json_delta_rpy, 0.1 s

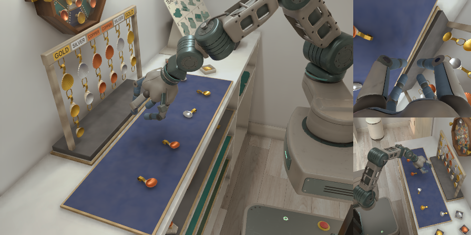R 610 16 110, 61 -12 -79, 69 -41 59, 41, tips 0 -30 157, 29 0 157, 0 30 157, -30 0 157. Base. Camera 287 772 631, 22 -79 -57, -97 -26 -2

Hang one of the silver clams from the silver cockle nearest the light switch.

{"arm": {"position": {"x": -10.1, "y": -11.1, "z": -0.7}, "rotation": {"roll": -4.8, "pitch": 3.8, "yaw": 8.0}}}
